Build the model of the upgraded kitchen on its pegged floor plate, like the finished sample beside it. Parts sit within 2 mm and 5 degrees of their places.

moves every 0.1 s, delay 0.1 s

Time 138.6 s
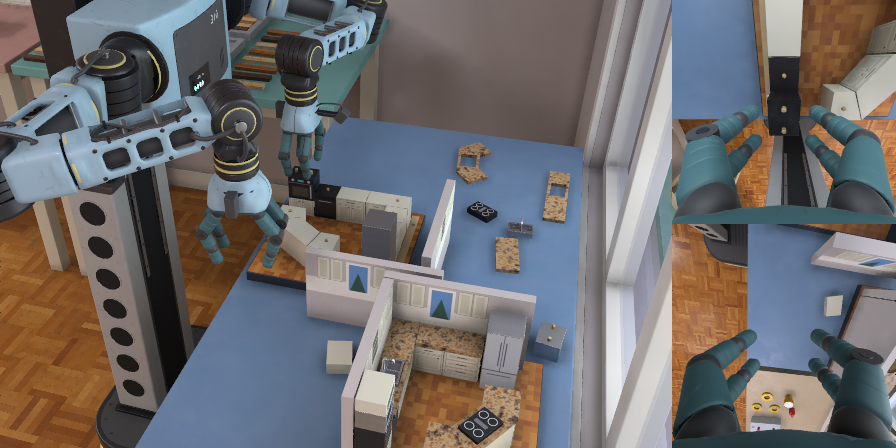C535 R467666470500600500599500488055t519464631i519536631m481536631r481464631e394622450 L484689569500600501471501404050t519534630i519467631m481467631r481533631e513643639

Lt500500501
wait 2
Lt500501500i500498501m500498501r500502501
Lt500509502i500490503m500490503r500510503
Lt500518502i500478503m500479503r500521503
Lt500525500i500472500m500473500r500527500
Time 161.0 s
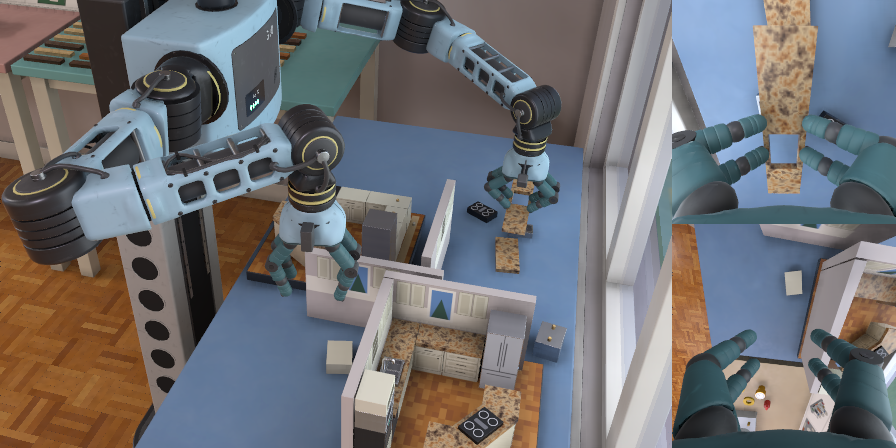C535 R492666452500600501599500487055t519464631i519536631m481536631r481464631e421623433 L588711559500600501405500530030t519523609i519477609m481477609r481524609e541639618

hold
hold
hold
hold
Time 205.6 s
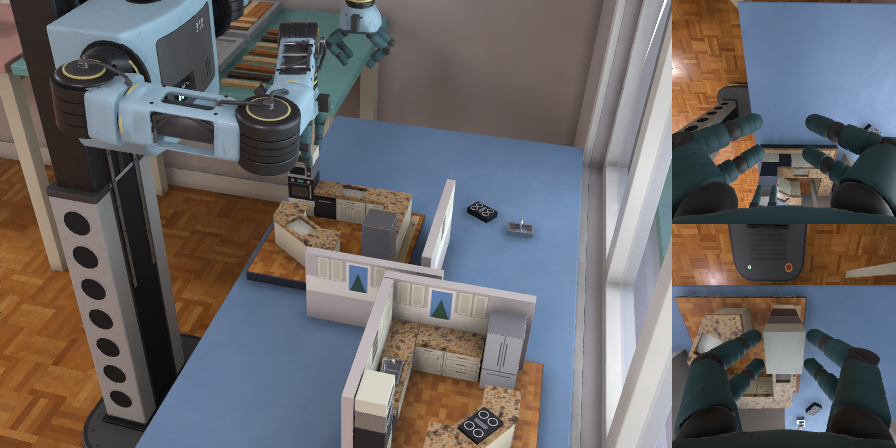C535 R485683569501600501527499596048t519468631i519533631m481532631r481468631e475632492 L512666629500600500596500473037t519527611i519473611m481473611r481527611e463623686

R499476499
R499482499
R499490499
hold
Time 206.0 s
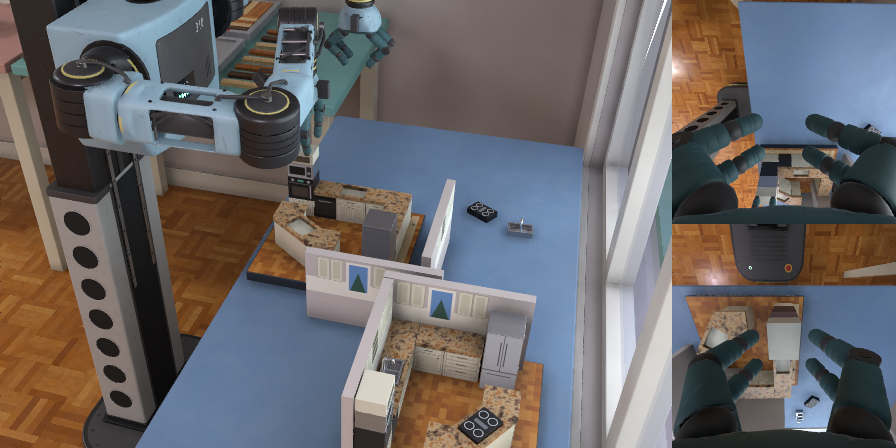C535 R484676569501600501527499596050t519467631i519533631m481533631r481467631e475629493 L512666629500600500596500473037t519527611i519473611m481473611r481527611e463623686

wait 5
R498499499
hold
hold
R499500499
hold
R499500499
B501500500
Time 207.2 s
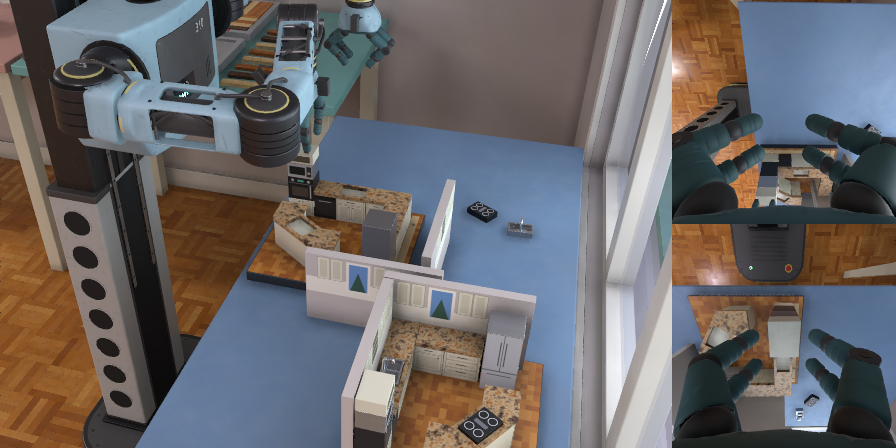C535 R484675569501600501527499596050t519467631i519533631m481533631r481467631e475628493 L512666629500600500596500473037t519527611i519473611m481473611r481527611e463623686

B508497500
B520493500
B532489500
B541485500
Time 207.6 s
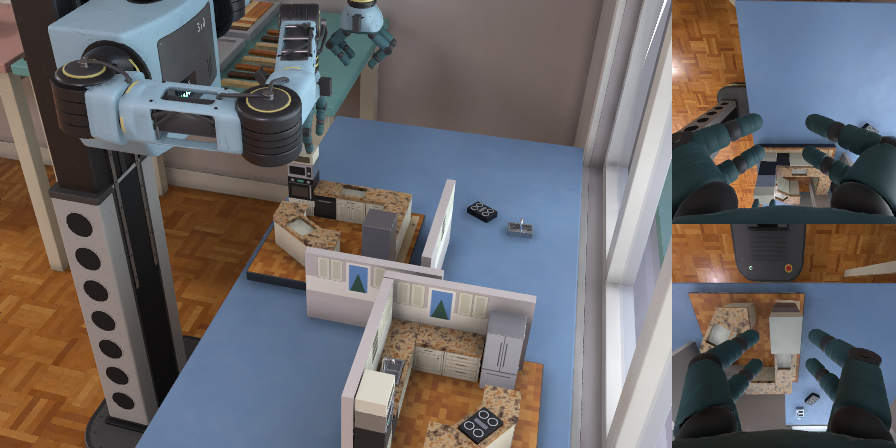C535 R486675567501600500527499596050t519467631i519533631m481533631r481467631e479629490 L514666627501600500596499473037t519527611i519473611m481473611r481527611e466623683

B546483499
B546483499
B541486500
B532489500
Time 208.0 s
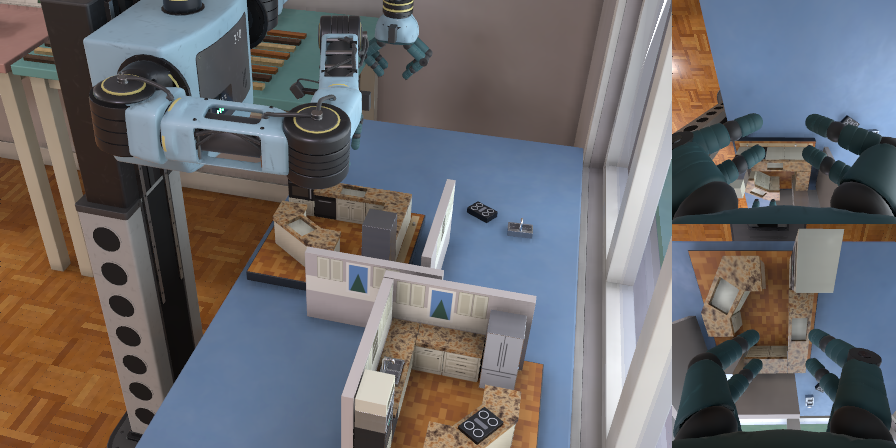C535 R505675553501600501527499596050t519467631i519533631m481533631r481467631e495629478 L532666613500600500596500472037t519527611i519473611m481473611r481527611e483623671

B519493500
hold
hold
hold
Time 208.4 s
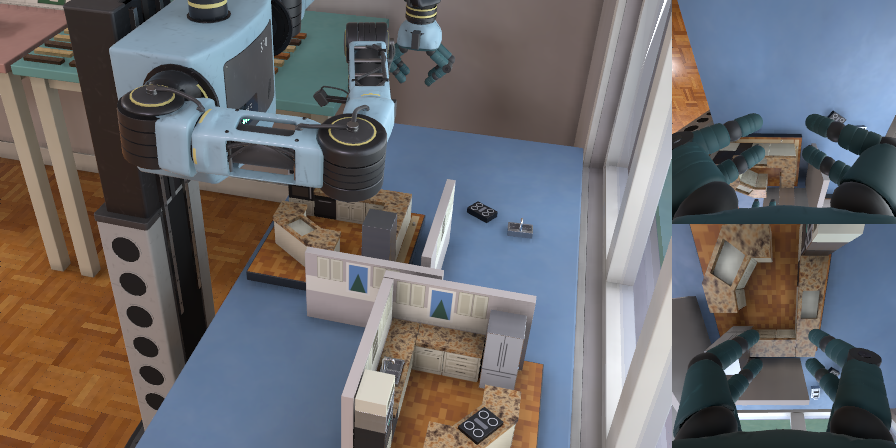C535 R513675548500600501527499596050t519467631i519533631m481533631r481467631e503628473 L540666608500600500596500473037t519527611i519473611m481473611r481527611e490623666

hold
hold
hold
hold
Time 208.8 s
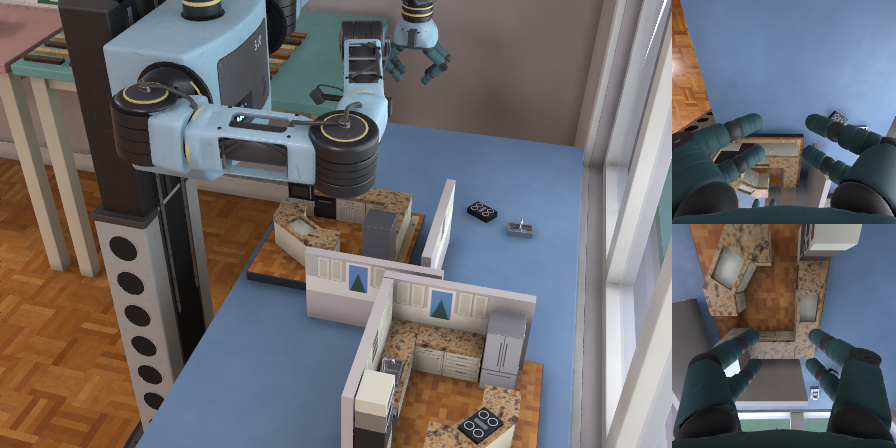C535 R512675549501600501527499596050t519467631i519533631m481533631r481467631e502629472 L539666608500600500596500472037t519527611i519473611m481473611r481527611e490623665

hold
hold
hold
hold
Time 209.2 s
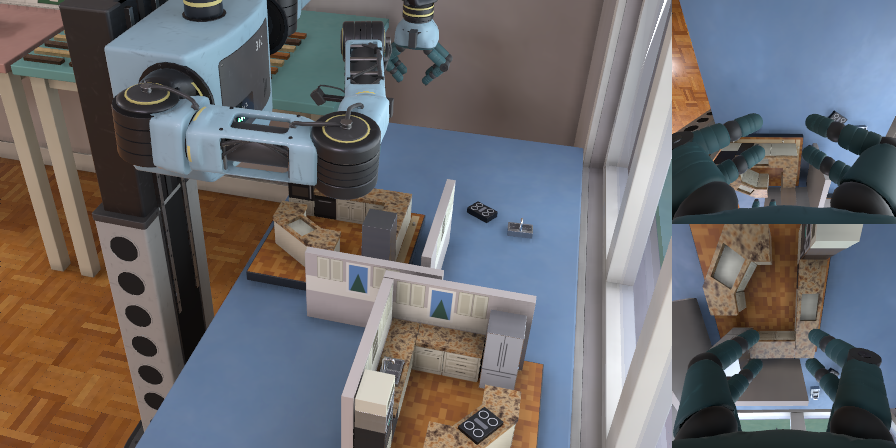C535 R511675548501600501527499596050t519467631i519533631m481533631r481467631e503628472 L539666608500600500596500473037t519527611i519473611m481473611r481527611e490623666

hold
hold
R496498483 L508507490500495500500t500497498i500503498m500503498r500497498
R495497466 L518516479500489500500
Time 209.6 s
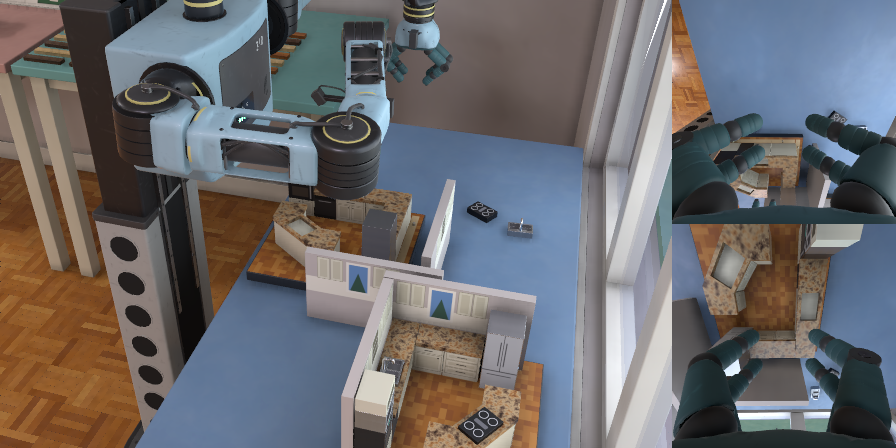C535 R512675548501600501527499596050t519467631i519533631m481533631r481467631e503629472 L540666608500600500596500473037t519527611i519473611m481473611r481527611e490623665

R493495445 L531526465500479500500i500503498r500497498
R492495432 L539532456500469500500i500501499r500499499
R489494424 L543536452500460499500t500497499i500504498m500504498r500496498
R487493422 L544538451500453499500t500499499i500502499m500501499r500498499
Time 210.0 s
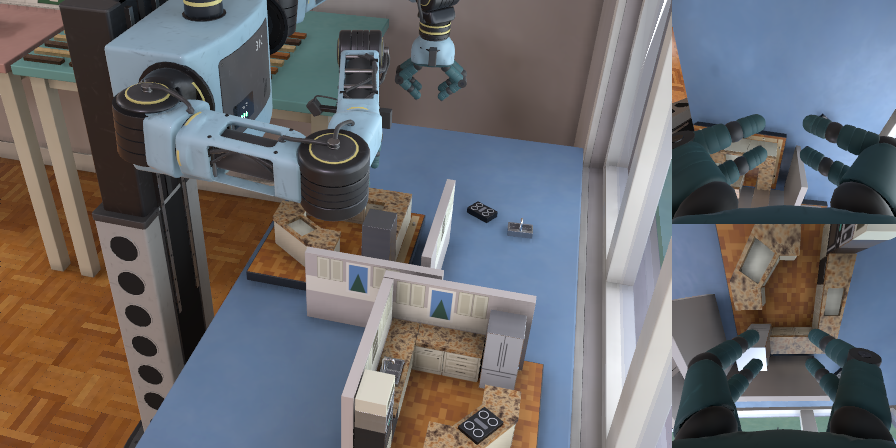C535 R510674534501600501527498596050t519467631i519533631m481533631r481467631e498629458 L549674599499600500600501493031t519524609i519476609m481476610r481524609e503625660

R485493421 L544538451500448499500t500497499i500504498m500504498r500496498
R483493421 L545538451500446499500t500501501i500499501m500500501r500501501e546516451
R483493420 L545538450500445498500
R482493420498500501500 L546538450501446498500m500499501
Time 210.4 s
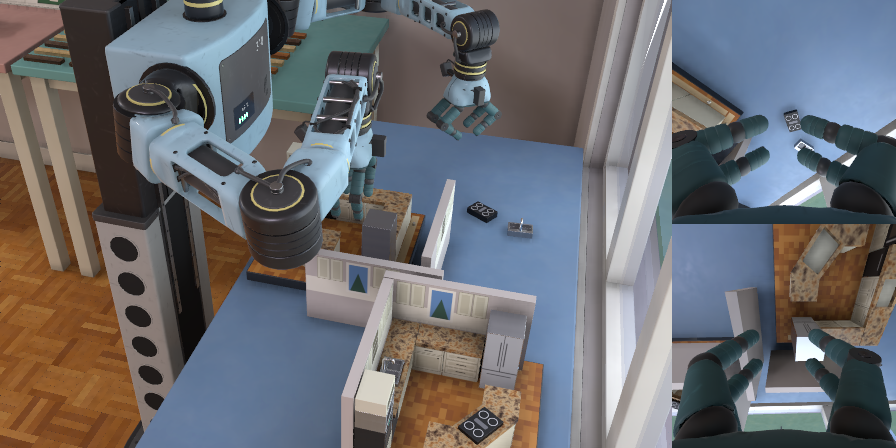C535 R506672507501600502527498596050t519467631i519533631m481533631r481467631e481629435 L564687583498600500588501548026t519522608i519479608m481478608r481521608e521631645

R481493420 L546538450501449498500
R480493421 L545538451500454498500
R479493422 L541537455500463498500
R478493423 L535536461500472498500
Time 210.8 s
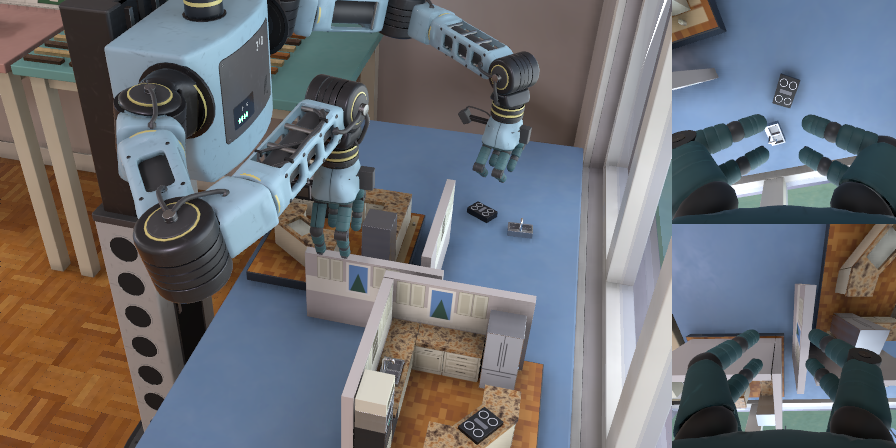C535 R500669481501600501527499596050t519467631i519533631m481533631r481467631e454628421 L580700566498600501546500589029t519523609i519477609m481478609r481523609e532637625

R478493424 L525533473500482498500
R478493427 L514529485
R480494437 L506519494499496498500
R483495450 L502510499
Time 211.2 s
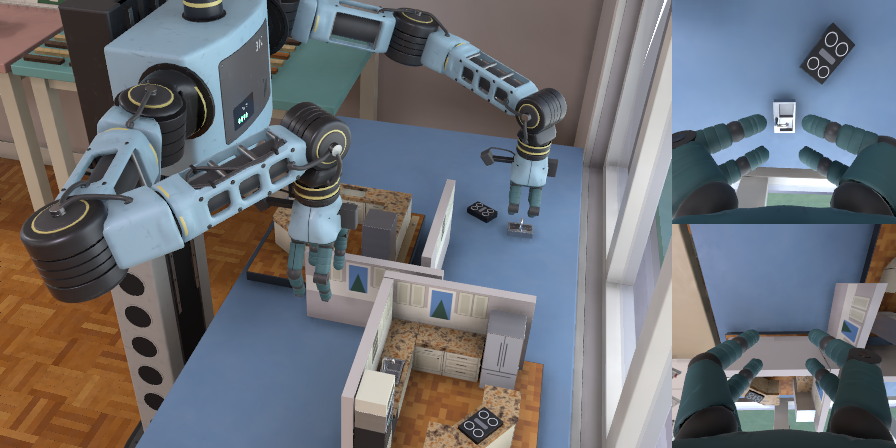C535 R494668458501600501527499596050t519467631i519533631m481533631r481467631e426624419 L589710556498600501522499598029t519523609i519477609m481478609r481523609e535642607

R488496468
hold
hold
hold
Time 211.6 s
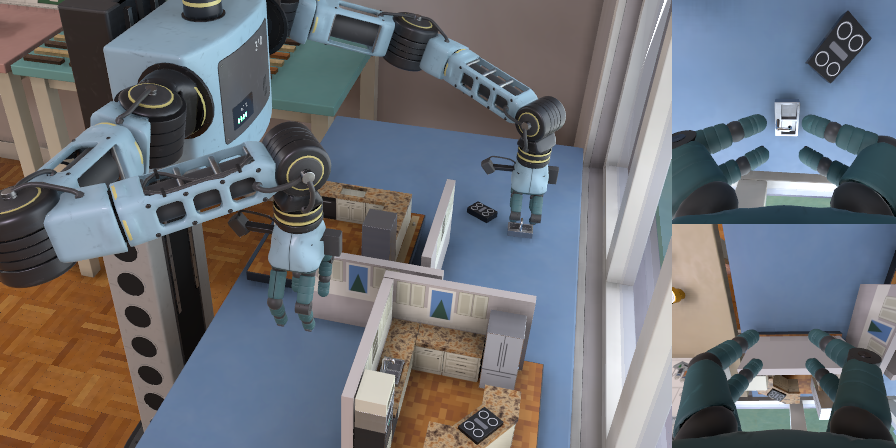C535 R489666442501600501527499596050t519467631i519533631m481533631r481467631e416622421 L590714555500600500520500598029t519523609i519477609m481478609r481523609e535644606

hold
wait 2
L499499501
R500499503 L499499502
hold
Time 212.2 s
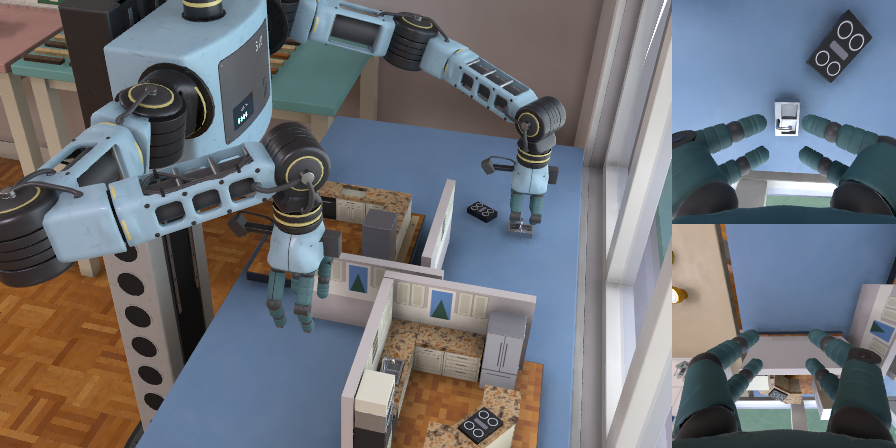C535 R489666441500600500527500596050t519467631i519533631m481533631r481467631e415622421 L590714555500600500520500598029t519523609i519477609m481478609r481523609e535644606

hold
hold
hold
L500509503
L500519504500501500500
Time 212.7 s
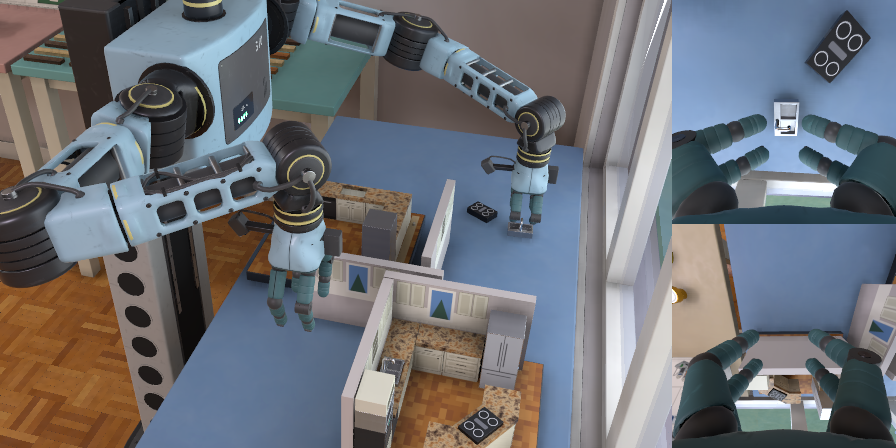C535 R489666442500600500527500596050t519467631i519533631m481533631r481467631e416622421 L590714555500600500520500598029t519523609i519477609m481478609r481523609e535644606

L500524503
L500521502
L499513502
hold
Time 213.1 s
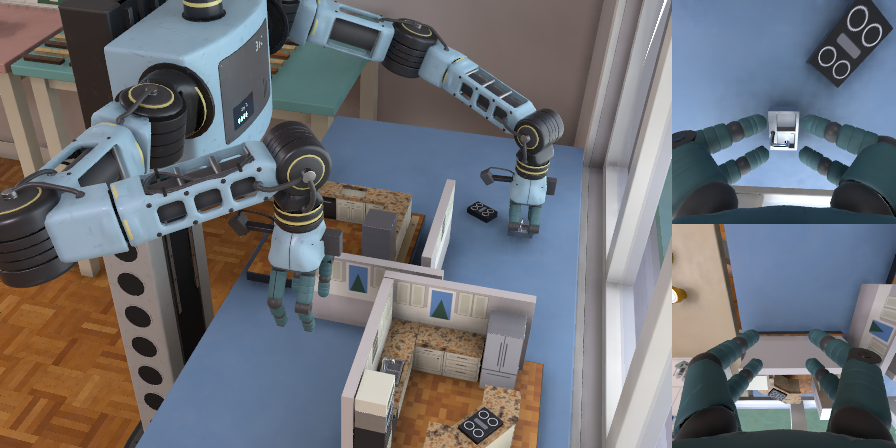C535 R489666442500600500527500596050t519467631i519533631m481533631r481467631e416622421 L591721556499600500521500598029t519523609i519477609m481478609r481523609e534646604

L499501501
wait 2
Lt500495500i500505500m500505500r500495500
hold
Lt500495500i500505500m500505500r500495500
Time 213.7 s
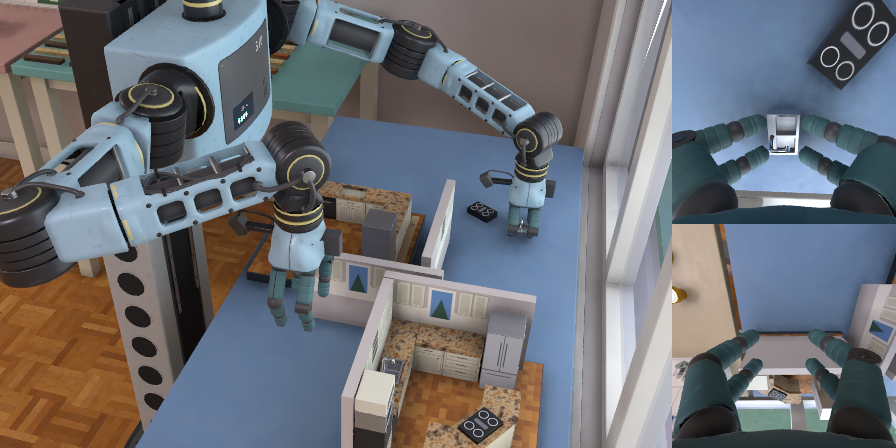C535 R489666442500600500527500596050t519467631i519533631m481533631r481467631e416622421 L590722556500600500521500598028t519522609i519478609m481478609r481522609e534647604

Lt500499500i500501500m500501500r500499500
Lt500498498i500503498m500503498r500497498
Li500503498m500503498r500497498
Lt500497499i500504498m500505498r500496498
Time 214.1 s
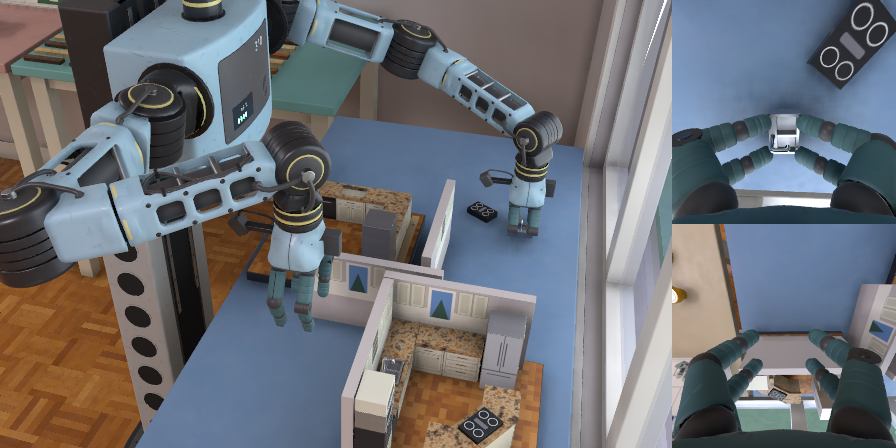C535 R489666442501600500527500596050t519467631i519533631m481533631r481467631e416622421 L590722556500600500521500598020t519518609i519481609m481482609r481519609e534647604

Lt500497499i500504498m500504498r500496498
Li500505498m500505498r500495498
Lt500496498m500506497
Li500506497r500494497
Li500507496m500507496r500493496
hold
L499492501
L499476501
L500460501
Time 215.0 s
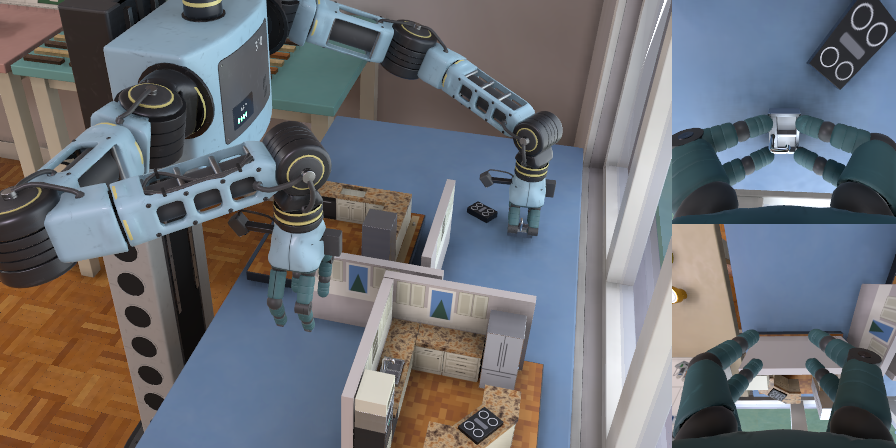C535 R489666442500600500527500596050t519467631i519533631m481533631r481467631e416622421 L590722556500600500521500598018t519517608i519483608m481483608r481518608e534647604

L499449501t500495497m500508496
L499454501
L499470501
L499487501
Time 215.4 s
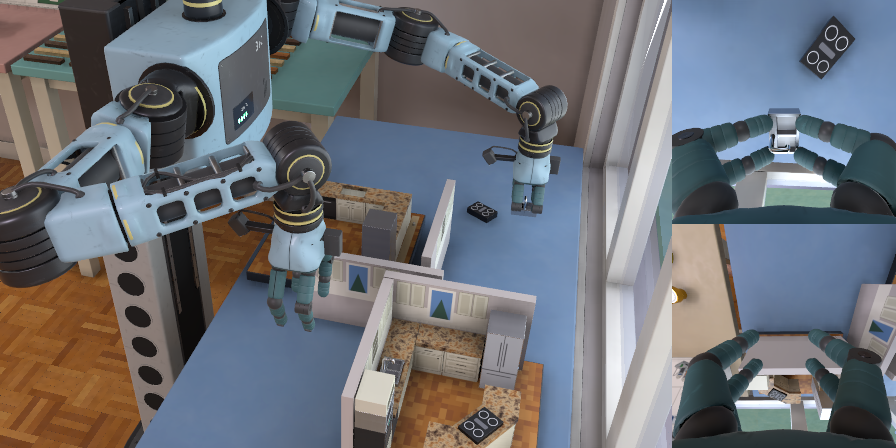C535 R489666442500600500527500596050t519467631i519533631m481533631r481467631e416622421 L591707556500600500521500598018t519517608i519483608m481483608r481518608e536641609

hold
hold
hold
B499499500
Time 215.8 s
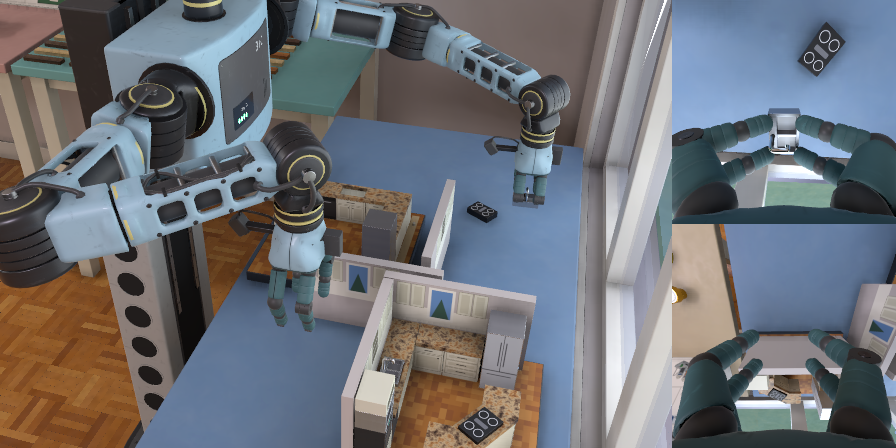C535 R489666442500600500527500596050t519467631i519533631m481533631r481467631e416622421 L591704556500600500521500598018t519517608i519483608m481483609r481518608e536640609

B491495500
B478489500
R495499500500500500500 B466483500
B461479500
